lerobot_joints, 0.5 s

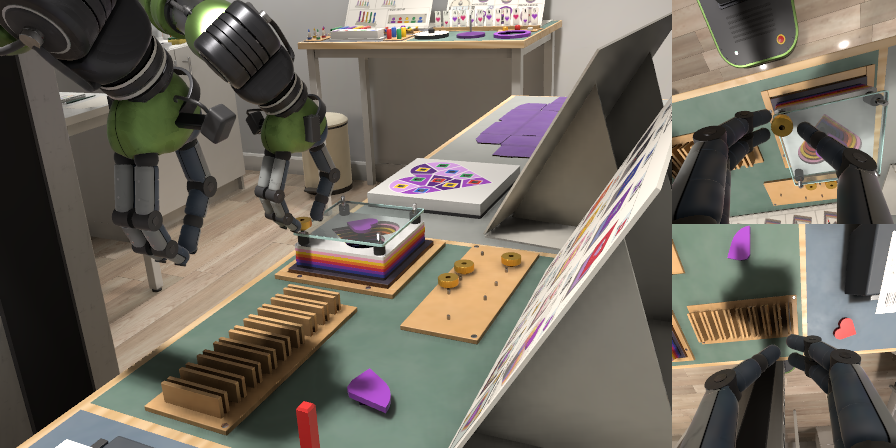R joints 5 -9 105 40 -98 91, 407 -176 171, 0 0 -100, -1 -100 0, 7, tips 0 -13 145, 12 11 146, -12 11 146. L joints -34 -13 94 -37 -92 -73, 345 121 83, 0 -3 -100, 33 94 -3, 28, tips 0 23 145, 12 -22 146, -12 -22 146. Torso joints 827. Base. Camera 850 -637 414, -48 80 -36, 87 49 -8
{"right_j1.pos": 4.7, "right_j2.pos": -8.7, "right_j3.pos": 105.3, "right_j4.pos": 40.4, "right_j5.pos": -97.6, "right_j6.pos": 90.9, "right_grip.pos": 5, "right_thumb_x.pos": 0.0, "right_thumb_y.pos": -12.5, "right_thumb_z.pos": 145.4, "right_index_x.pos": 11.5, "right_index_y.pos": 11.1, "right_index_z.pos": 146.2, "right_middle_x.pos": -11.5, "right_middle_y.pos": 11.2, "right_middle_z.pos": 146.3, "left_j1.pos": -33.6, "left_j2.pos": -12.7, "left_j3.pos": 94.4, "left_j4.pos": -37.2, "left_j5.pos": -91.6, "left_j6.pos": -73.3, "left_grip.pos": 22, "left_thumb_x.pos": 0.0, "left_thumb_y.pos": 23.3, "left_thumb_z.pos": 145.2, "left_index_x.pos": 11.5, "left_index_y.pos": -21.9, "left_index_z.pos": 146.3, "left_middle_x.pos": -11.5, "left_middle_y.pos": -22.1, "left_middle_z.pos": 146.3, "t1.pos": 827.0, "forward.pos": 0.0, "left.pos": 0.0, "turn_left.pos": 0.0}

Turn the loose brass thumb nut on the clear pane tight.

{"right_j1.pos": 4.7, "right_j2.pos": -8.8, "right_j3.pos": 105.5, "right_j4.pos": 40.4, "right_j5.pos": -97.6, "right_j6.pos": 90.9, "right_grip.pos": 5, "right_thumb_x.pos": 0.0, "right_thumb_y.pos": -12.3, "right_thumb_z.pos": 145.1, "right_index_x.pos": 11.5, "right_index_y.pos": 10.3, "right_index_z.pos": 146.2, "right_middle_x.pos": -11.5, "right_middle_y.pos": 10.5, "right_middle_z.pos": 146.3, "left_j1.pos": -24.3, "left_j2.pos": -8.7, "left_j3.pos": 91.8, "left_j4.pos": -9.5, "left_j5.pos": -114.5, "left_j6.pos": -15.2, "left_grip.pos": 23, "left_thumb_x.pos": 0.0, "left_thumb_y.pos": 23.6, "left_thumb_z.pos": 145.2, "left_index_x.pos": 11.5, "left_index_y.pos": -22.7, "left_index_z.pos": 146.3, "left_middle_x.pos": -11.5, "left_middle_y.pos": -22.3, "left_middle_z.pos": 146.2, "t1.pos": 827.1, "forward.pos": 0.1, "left.pos": 0.0, "turn_left.pos": 0.0}
